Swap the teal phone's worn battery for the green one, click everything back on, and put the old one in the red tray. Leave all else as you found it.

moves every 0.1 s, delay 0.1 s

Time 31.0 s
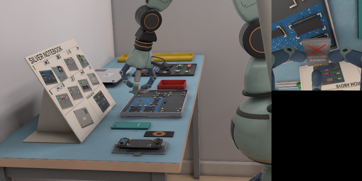C514 R495588604478596514412487454037t500471633i526516633m483510629e562459588

R512500552500509500500
R514500552500509500500
R518500551501508500500
R522500549501507500500
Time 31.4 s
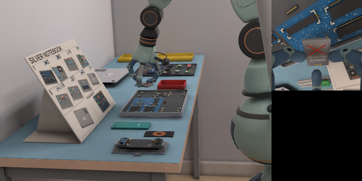C514 R501588627479596517407486465037t500471633i526516633m483510629e562460593

R527500547501508499500
R530500545501508499500
R532500543501507500500
R533500543501506500500
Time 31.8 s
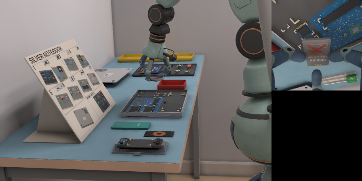C514 R512588647482596519404487476037t500471633i526516633m483510629e564460598

R534501543500506500500
R533501542500506499500
R531502540501504499500
R527503536
